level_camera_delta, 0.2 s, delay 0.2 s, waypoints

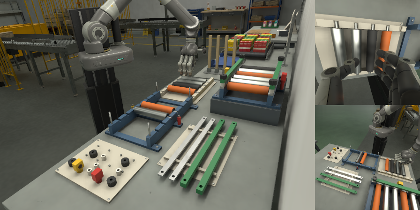R 165 422 1270, -12 98 -18, -53 -22 -82, 45, tips 0 -36 176, 30 33 178, 0 33 178, -30 33 178. Base. Camera 538, -4 45 89, 100 8 0

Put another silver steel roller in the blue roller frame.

R542516571496499503501t500500500i500500500m500499500r500500500
